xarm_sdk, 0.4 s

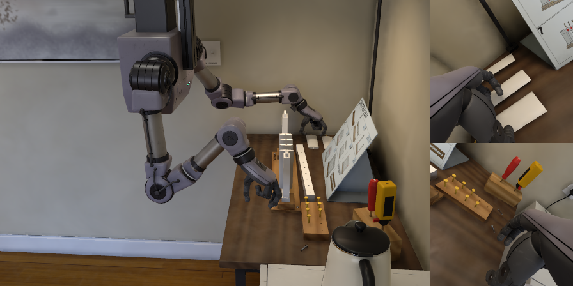R 369 -287 156, -13 -5 -99, 99 0 -13, 54, tips 15 12 124, 24 81 126, 5 81 125, -11 40 66, -27 38 59. L 528 563 46, 0 0 -100, -100 -6 0, 35, tips 16 -12 113, 24 -81 115, 5 -44 74, -11 -40 66, -27 -38 59. Base. Camera 500 -1547 853, -19 91 -37, 98 19 -3
right.set_servo_cartesian([369.4, -286.8, 156.1, -172.5, 3.1, 90.1])
right.set_gripper_position(479)
right.move_thumb(15.3, 12.1, 124.0)
right.move_index(23.6, 81.1, 125.6)
right.move_middle(5.0, 81.3, 125.4)
right.move_ring(-11.3, 39.7, 66.3)
right.move_little(-27.0, 37.6, 59.0)
left.set_servo_cartesian([527.8, 563.1, 45.5, -179.9, -0.1, -86.3])
left.set_gripper_position(313)
left.move_thumb(15.7, -11.7, 113.1)
left.move_index(23.9, -80.7, 114.6)
left.move_middle(5.0, -43.5, 73.9)
left.move_ring(-11.3, -39.9, 66.1)
left.move_little(-27.1, -38.0, 59.3)
base.move(0.0, 0.0, 0.0)

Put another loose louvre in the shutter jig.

right.set_servo_cartesian([369.4, -287.1, 156.1, -172.5, 3.1, 90.1])
right.set_gripper_position(478)
right.move_thumb(15.0, 11.8, 124.0)
right.move_index(23.9, 81.6, 125.6)
right.move_middle(5.0, 81.8, 125.3)
right.move_ring(-11.4, 39.7, 65.5)
right.move_little(-27.4, 37.8, 58.9)
left.set_servo_cartesian([529.4, 562.9, 12.0, -180.0, -0.3, -85.6])
left.set_gripper_position(317)
left.move_thumb(15.8, -11.7, 113.1)
left.move_index(23.6, -80.6, 114.6)
left.move_middle(5.0, -43.7, 73.8)
left.move_ring(-11.3, -39.9, 66.2)
left.move_little(-27.4, -37.9, 59.3)
